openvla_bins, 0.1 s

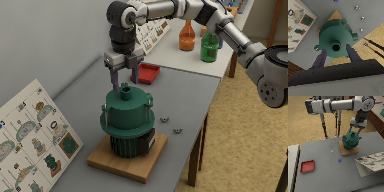R -57 -38 1006, 1 81 58, 79 -37 49, 62. Base. Camera 845, -1 -82 -57

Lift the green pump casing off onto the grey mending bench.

128 131 130 128 128 128 145 128 128 128
